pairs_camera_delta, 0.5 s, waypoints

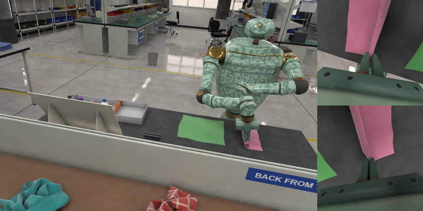R 482 184 1228, 15 91 39, 96 -4 -28, 2. L 531 91 1419, 16 90 40, -96 5 28, 8. Base. Camera 1531, 7 -89 -45

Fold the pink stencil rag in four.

R: position x=-21 y=+21 z=+16 rotation rx=-0.4 ry=+0.8 rz=-1.6 grip=+2 | L: position x=-22 y=+22 z=+17 rotation rx=-1.0 ry=+0.8 rz=-1.0 grip=-3 | base forward=+0 left=+0 turn_left=+0.0
